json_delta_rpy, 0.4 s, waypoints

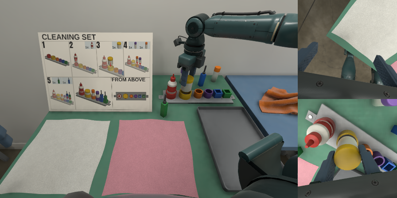R 485 -389 95, -1 -2 -100, 35 -94 1, 44. L 387 229 164, 0 0 -100, 0 -100 0, 110. Base. Head -25 42. Camera 105 -36 435, 67 -31 -67, -42 -91 0

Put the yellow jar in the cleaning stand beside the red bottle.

{"right": {"position": {"x": -1.0, "y": 0.3, "z": -4.1}, "grip": 0.35}, "left": {"position": {"x": -0.2, "y": 0.1, "z": 0.1}}, "base": {"forward": 0.1, "left": -0.2, "turn_left": 0.0}}
